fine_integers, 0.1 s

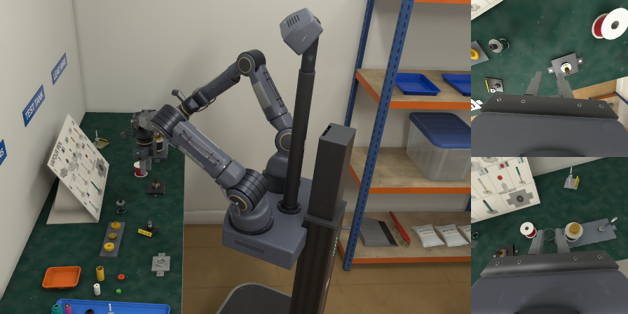R 653 -201 194, 67 32 -67, 39 -92 -5, 24. L 572 57 130, 0 1 -100, 11 -99 -1, 32. Base. Camera -421 1386 1159, 35 -79 -50, -90 -44 5
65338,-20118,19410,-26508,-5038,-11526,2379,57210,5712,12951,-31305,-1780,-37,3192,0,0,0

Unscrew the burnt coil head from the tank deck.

66393,-22648,19501,-26813,-5048,-12138,1822,56617,1557,12675,-31045,4638,88,3192,0,-4,1
